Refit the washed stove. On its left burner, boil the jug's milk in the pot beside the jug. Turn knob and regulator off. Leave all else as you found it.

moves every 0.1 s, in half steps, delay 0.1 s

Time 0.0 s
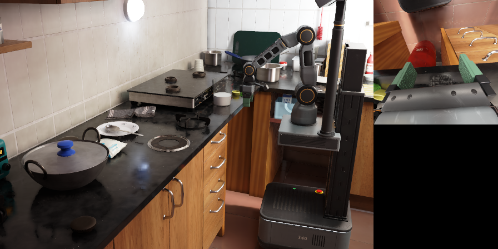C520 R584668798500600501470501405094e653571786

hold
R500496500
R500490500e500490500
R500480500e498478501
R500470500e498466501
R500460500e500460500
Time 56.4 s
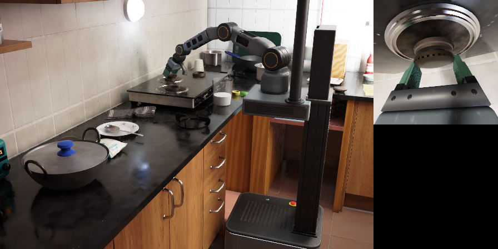C520 R472641868456583535438500422071e553568798

hold
hold
R500500500
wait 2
R500504500
R500510500500500500516
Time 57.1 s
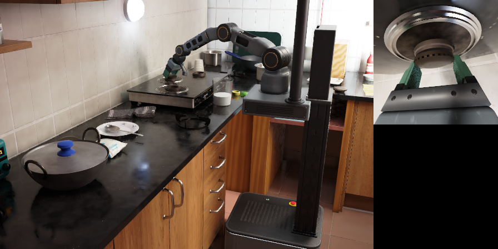C520 R472642868456583535438500422071e553569798

hold
hold
R500506500
hold
hold
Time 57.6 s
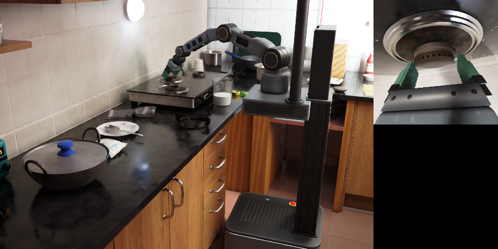C520 R472643868456583535438500422087e553569799

hold
hold
R500468498500500500507
R498432491
R485412471496506497500
R476414453493512495500
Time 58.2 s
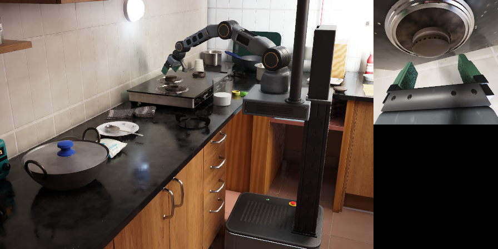C520 R471634866457583535437500422093e554565797

R476432455495514495500
R482452466497512495500
R491478482
hold
R500500500
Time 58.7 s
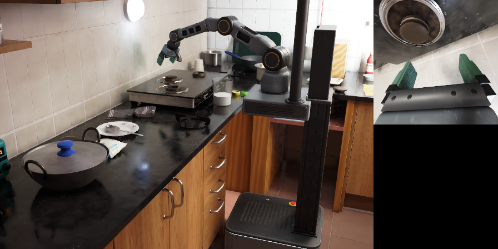C520 R467620857463586536430500428094e552559791

hold
hold
B495500505
B486500514
B477499525
R501496496 B468499534
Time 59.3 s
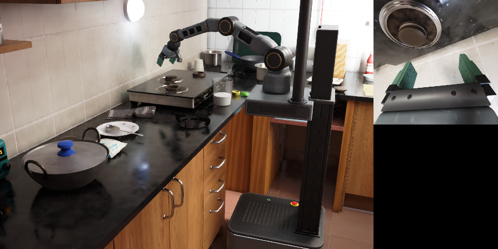C520 R467620852462586535432500426094e554559788

R499500496 B459498543
B451498550
B446497556
R500500500 B440497562
B436496567
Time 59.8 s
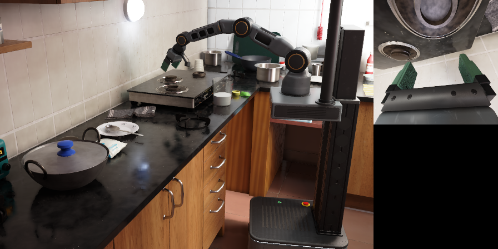C520 R473620818457586528446500416094e570559769

R501498498 B432496570
B433496571
B432496571
B435496569
B437496566
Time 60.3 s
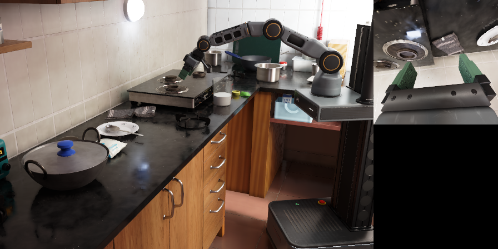C520 R498620762450586514472500404094e601559746

B442496561
R499500501 B448497553
B454498546
R500500503 B462498539
B471499531
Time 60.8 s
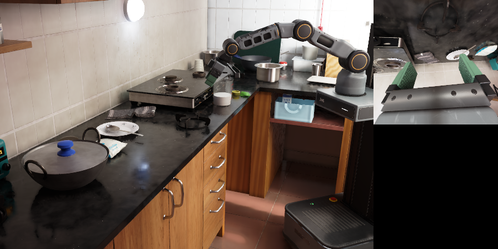C520 R526620728448585503493500400094e632559733

R496504501 B480499520
R498500504 B491499509
B500499505
R498502501 B508499509
B515500519
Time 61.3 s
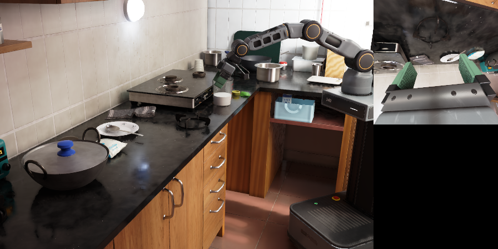C520 R533620722448585501498500400094e641559732

R498500497 B522500529
R499500496 B529500536
B535501542
R499500498 B542502551
R500500496 B547502556
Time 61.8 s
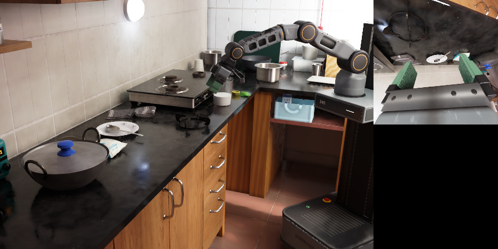C520 R523620694448585495509500400094e631559719

B552503559
R500500500 B558504565
B562505570
B564505570
B567505572
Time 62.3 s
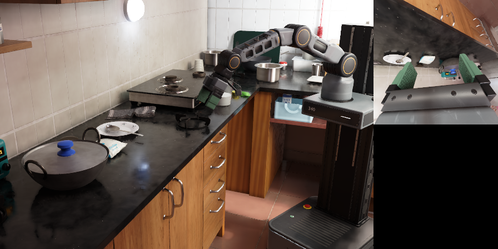C520 R514621633451586483532500405094e614559684

B570506574
B570506575
B573506576
R502500498 B572506574
B570506572
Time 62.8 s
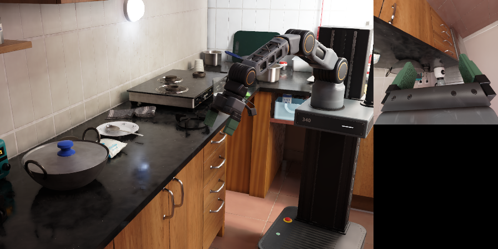C520 R522620558458586470558500419094e603559636

B568505569
R500498502 B567505567
B563505565
B559504561
B555504555
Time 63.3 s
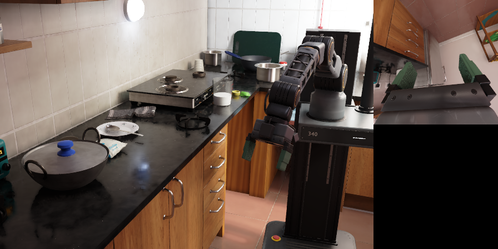C520 R549620492468586460578500437094e607559588

B549503550
B545503546
R499498502 B538502538
B532502532
B525502524
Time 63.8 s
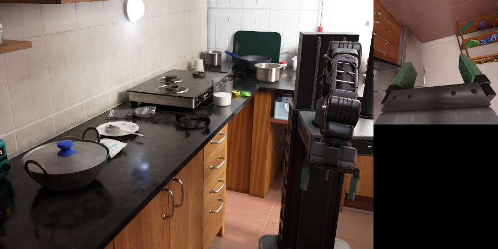C520 R577620453475586455588500452094e617559556

R499500502 B519501517
R496500503 B512501508
hold
B501501498
B503501494
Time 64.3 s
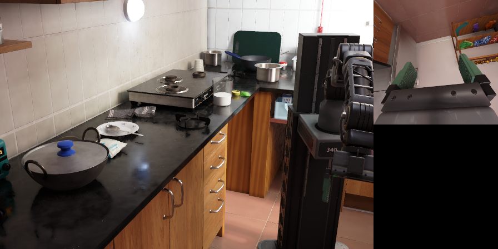C520 R583620443477586453590500456094e620559545

B507501489
B510501480
B512501472
R497500501 B515501465
B518500459
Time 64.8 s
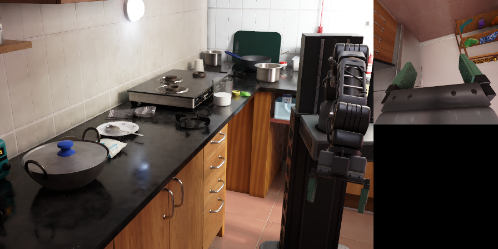C520 R575620442475586454588500452094e616559542

B520500452
R497500501500502500500 B523500445
B525499440
B528499432
B530498428
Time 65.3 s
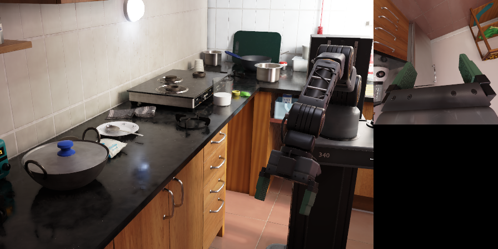C520 R542620444467586460577500437094e602559536

B532498424
R498500500 B534497420
R498500502 B535497419
B537496417
B538496416
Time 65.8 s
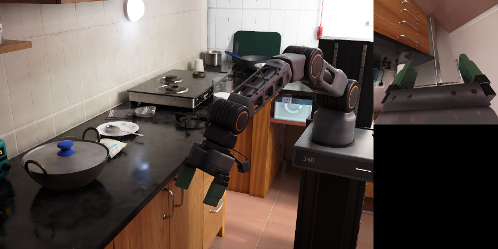C520 R495620458458586470558500419094e578559531

B540495413
B541495413
B541495413
B541495415
B542495415
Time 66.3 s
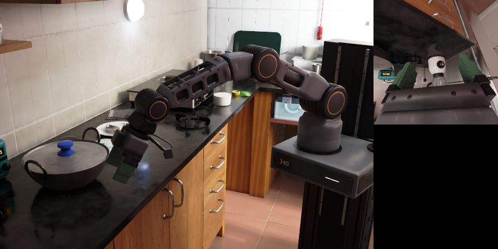C520 R445620492451586485530500404094e548559534

B542495416
B543495416
B542495418
B541495420
B540495421
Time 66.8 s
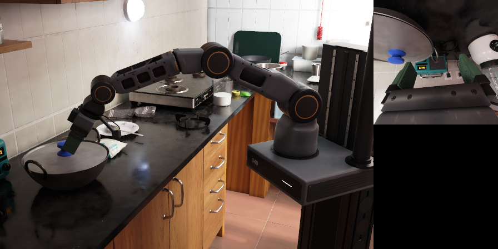C520 R407620540448586502497500400094e518559547

B540495424
B538496427
B537496428
B535496431
B534496434
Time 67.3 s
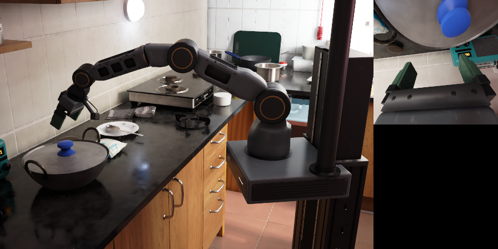C520 R388620594451586517467500406094e496559567

R498500499 B533497438
B530497445
B528497448
B526497453
B524498458
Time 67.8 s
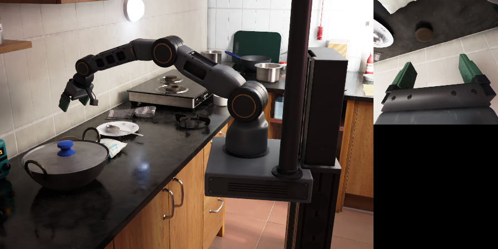C520 R385620640457586529444500417094e482559589

R499500497 B521498464
B519498468
B517498472
B514499477
B511499482
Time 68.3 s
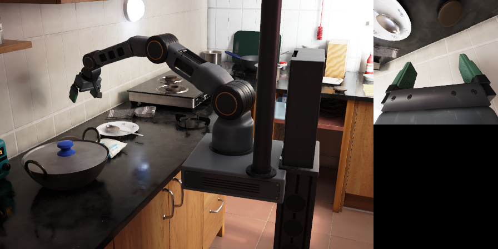C520 R388620668462586535433500426094e476559604

B508499485
R498500498 B506499488
B503499493
hold
hold
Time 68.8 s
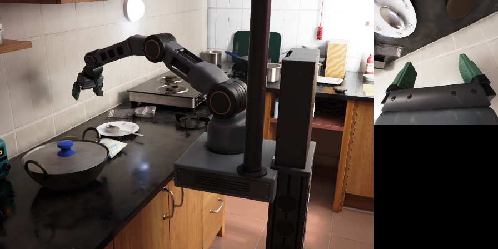C520 R389620676463586536430500429094e474559609

hold
hold
hold
hold
hold
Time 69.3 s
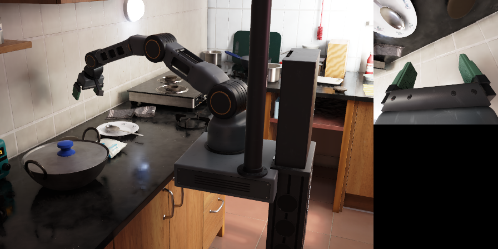C520 R389620676463586536430500429094e475559609

hold
hold
hold
B503500497
B510500488
B516500481
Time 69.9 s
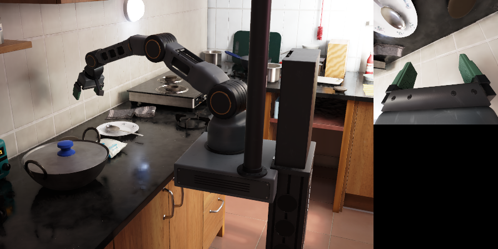C520 R390620677463585537429500430094e474559609

B515500486
hold
hold
hold
hold
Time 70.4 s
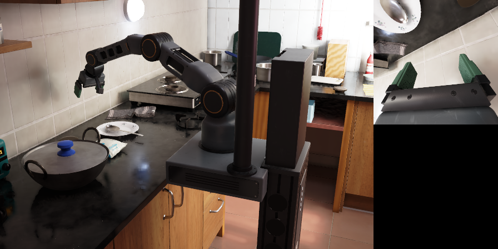C520 R389620684465585538427500432094e471559614

hold
hold
hold
hold
hold
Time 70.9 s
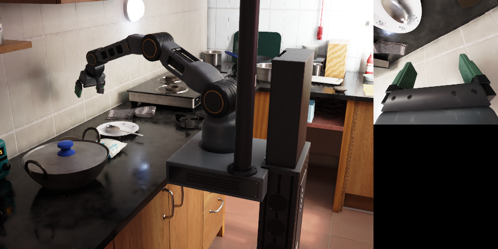C520 R390620685465586538426500432094e472559614

hold
R493520481500496500500
R484542457500490498500
R476560438498486498500
R472572425498484498500
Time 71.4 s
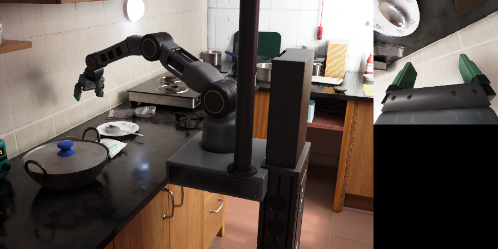C520 R388625681464586537429500430094e471559613

R471578421498482498500
R469578421496482497500
R472576427496484497500
R475576434498484498500
R484562457500490498500
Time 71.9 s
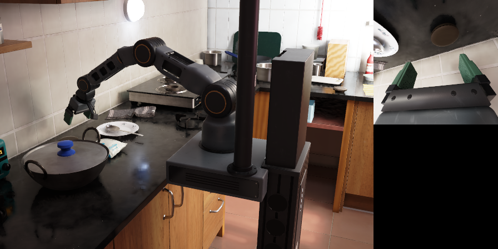C520 R381643662461587530439500420094e464564607

R493546479
R499524494500498500500
hold
hold
hold
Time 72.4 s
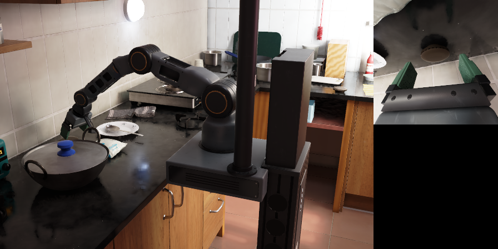C520 R377656654460588527445501417094e461569606

hold
R484506512
R468512526
R459516531
R459518531
R473524522
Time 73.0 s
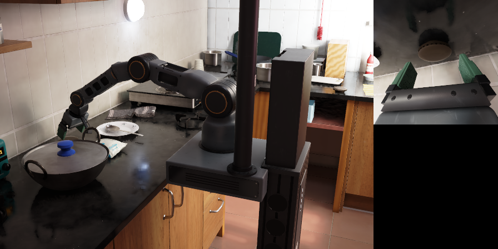C520 R372658659461588527445501417094e459579608

R486530512500500502500
R493528505
R498524502
R500514500
hold
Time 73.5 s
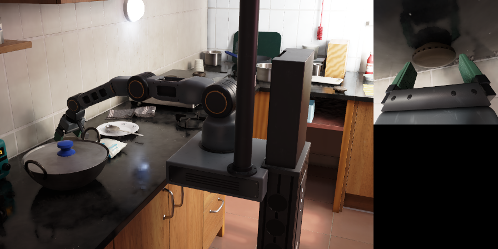C520 R368665662460588527445500417094e458595609

R500500500
R500500500500500500478
hold
hold
hold
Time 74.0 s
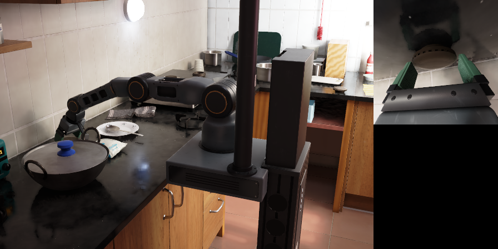C520 R368666662460588527445500417086e458595609

hold
hold
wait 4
R498468498500498500500
R499432490500494500500
R503406462500480500500
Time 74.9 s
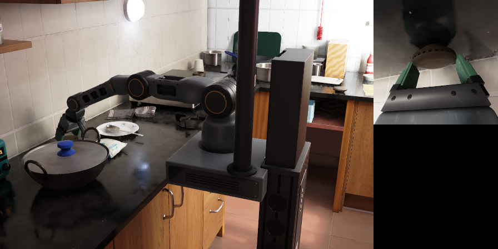C520 R367661661459588526446500416082e458593609

R512406429500466500500
R515412405500454500500
R517426393500448498500
R518434387500446498500
R518440383498450500500
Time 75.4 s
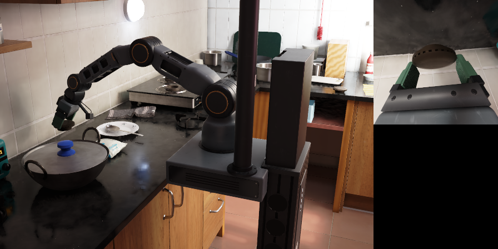C520 R371639639453588510481501402082e463561602

R523446382498456500500
R527450379498462500500
R529454379500468500500
R531458381500474498500
R533460379498480498500
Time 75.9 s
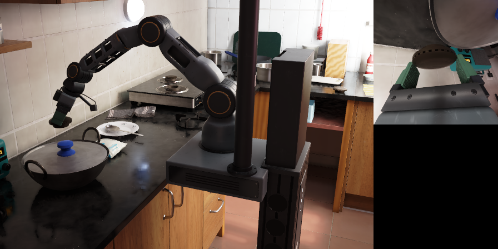C520 R377625607452588493517501401082e472542589

R535464378498484500500
R535468378500484500500
R533472377500484498500
R532474375498478498500
R530480375498472500500
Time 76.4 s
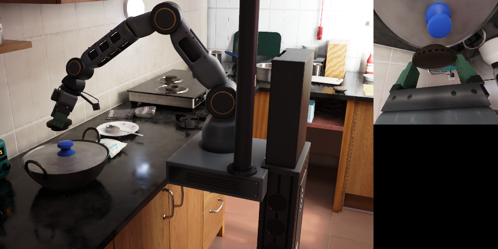C520 R387616573455588485532501405082e482531576

R526486372500464500500
R524490368500458500500
R520494372498452500500
R517498379498448500500
R513502405498456500500
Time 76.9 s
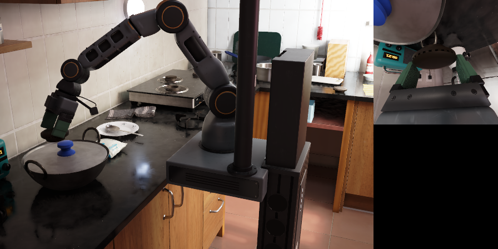C520 R393613539464588469565500424082e486529566

R507502438500470500500
R502500470500484500500
R501500490
hold
hold
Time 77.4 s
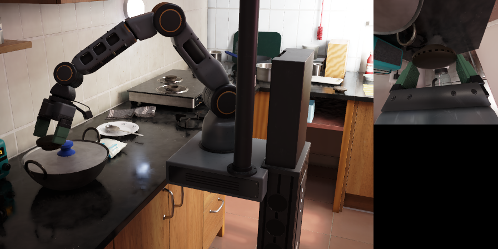C520 R395614527471588463578500438082e483531562

hold
B494500494
B484500482
B472501470
R504496502 B462501460
R502498502 B453502451
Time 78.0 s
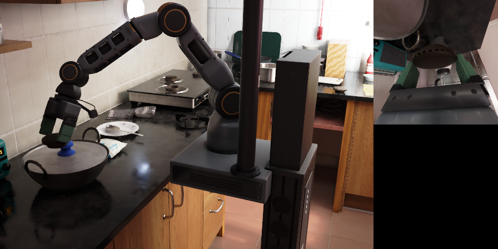C520 R399614533469588464575500434082e489531562

R502498500 B446503443
B440503435
R502498500 B437504432
B435504428
R500498502 B435504429
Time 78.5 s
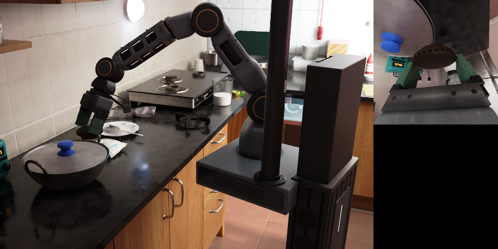C520 R418614549462588471560500420082e516531559

B439504435
B444503438
B452503447
B459502456
R499500498 B469501468
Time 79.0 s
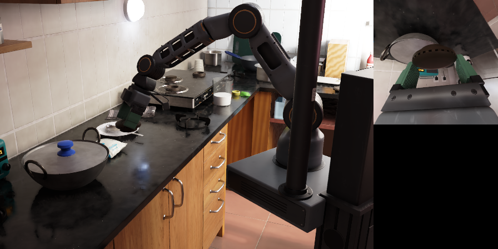C520 R449613565456588483536500407082e543531549

B480501480
R497500499 B492501490
R498500501 B503500493
B513500486
B522500473
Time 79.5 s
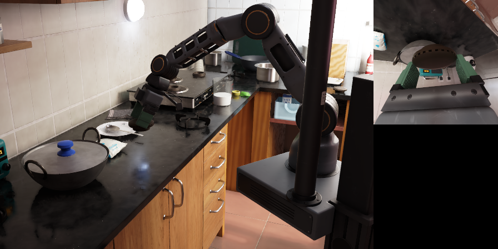C520 R457613567455588486529500404082e550531545

R500500504 B530499462
R500500504 B538498452
R500500504 B546498446
R500500504 B552497442
B558496435
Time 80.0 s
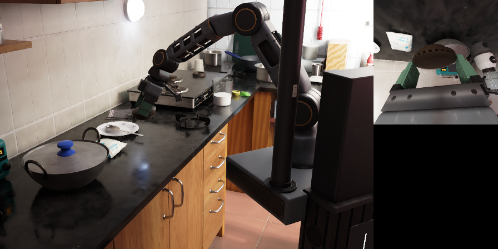C520 R457614601453588492517500401082e545531567

B563496430
B566495428
B568495426
B569494425
B569494426
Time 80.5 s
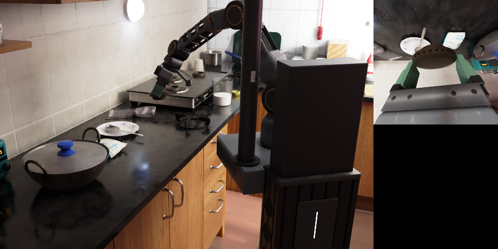C520 R467614660453588503493500400082e546531611

B567495430
B564495436
B561496437
B555496442
B548497451
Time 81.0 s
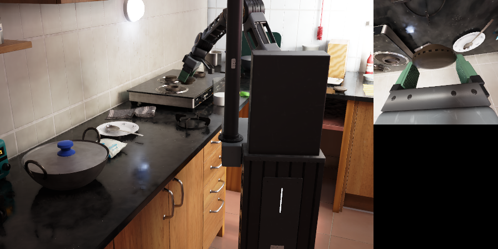C520 R500614730456588517464500407082e559531655

B542497458
B534498466
B525498475
R498496493 B517499485
R497498495 B508499494
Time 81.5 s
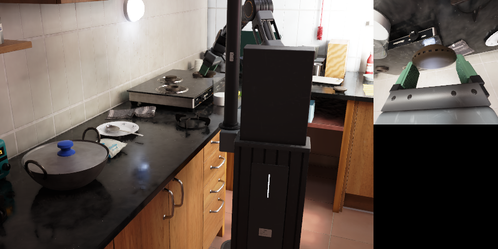C520 R525614761459588524450500414082e571531678

B507499496
R499498498 B517499492
B531499487
B543498485
B551498483
